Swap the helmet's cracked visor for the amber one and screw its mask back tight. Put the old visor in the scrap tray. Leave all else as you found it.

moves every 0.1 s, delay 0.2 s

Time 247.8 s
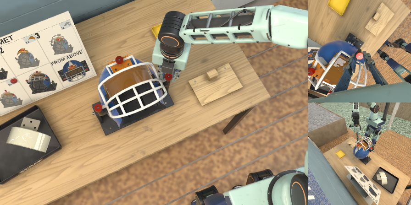C572 R512744352500600500597500475025e583633322

R499500500500558500500
R499501500500559500500
R499501500500558500500
R499501500499559500500
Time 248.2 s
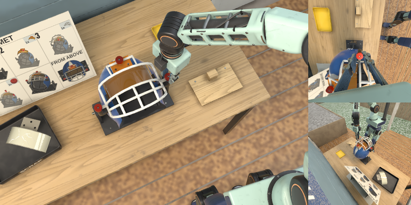C572 R512744352500600501559500419024e578629318

R499501500499560501500e489494489
R499501500500556501510
R499501501500534500507
R500500501500507500500
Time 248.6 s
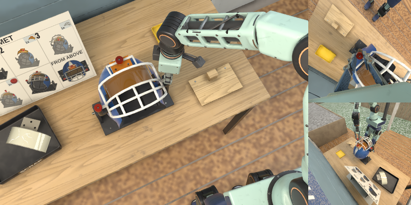C572 R512744352500600501475501403025e572626312

R501500500500476500500
R501500499500453500500
R500500500500444499500
R500500501500441499500
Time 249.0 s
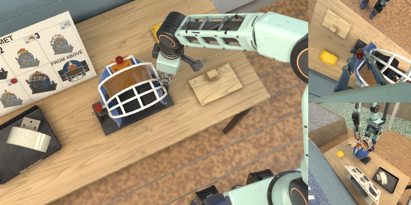C572 R512745352500600501481501402031e571625311

R500500500500440500500e516510516
R500500500500446500500
R500500500500466500500
R499500500500488500500
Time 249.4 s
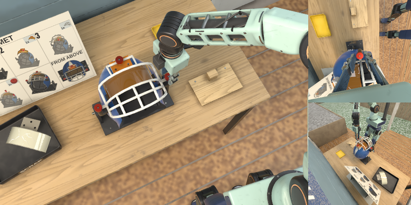C572 R512745352500600500563500422031e577629317

hold
hold
R500500500500501500468
R500500500500506500500
R500500500500524500500
